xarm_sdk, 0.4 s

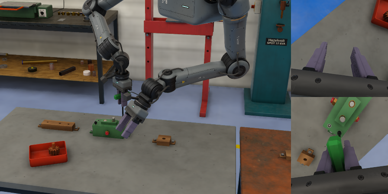R 227 -208 165, 0 0 -100, -2 -100 0, 22. L 388 54 181, 62 -11 -77, -17 -99 0, 52. Base. Camera 1119 1274 971, -52 -75 -41, -82 57 0
right.set_servo_cartesian([226.7, -207.8, 165.4, 179.9, -0.2, -1.1])
right.set_gripper_position(196)
left.set_servo_cartesian([387.7, 53.7, 181.4, -179.8, -39.2, -10.0])
left.set_gripper_position(468)
base.move(0.0, 0.0, 0.0)

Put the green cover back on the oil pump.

right.set_servo_cartesian([226.9, -207.1, 166.9, 179.9, -0.2, 48.3])
right.set_gripper_position(4)
left.set_servo_cartesian([387.8, 53.6, 181.5, -179.8, -39.2, -10.0])
base.move(-0.1, 0.0, 0.0)
